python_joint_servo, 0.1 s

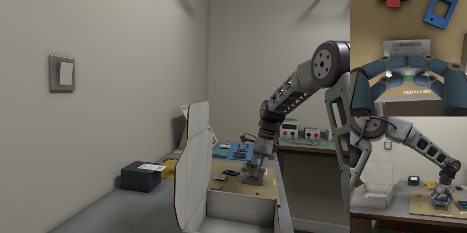R joints 68 19 98 12 57 17, 567 -495 41, 20 -3 -98, -1 -100 3, 0, tips 18 -10 128, 18 6 128, -18 15 131, -18 -17 131. Torso joints 156. Camera 556 549 360, 31 -95 -10, -95 -31 2
arm.servo_j([1.180, 0.330, 1.719, 0.205, 0.998, 0.291])
arm.gripper.move(0.000)
arm.move_thumb(0.018, -0.010, 0.128)
arm.move_index(0.018, 0.006, 0.128)
arm.move_middle(-0.018, 0.015, 0.131)
arm.move_ring(-0.018, -0.017, 0.131)
torso.move(0.156)

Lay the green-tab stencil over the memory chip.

arm.servo_j([1.180, 0.334, 1.727, 0.207, 0.986, 0.287])
arm.move_thumb(0.018, -0.011, 0.128)
arm.move_index(0.018, 0.006, 0.127)
arm.move_middle(-0.018, 0.008, 0.128)
arm.move_ring(-0.018, -0.010, 0.127)
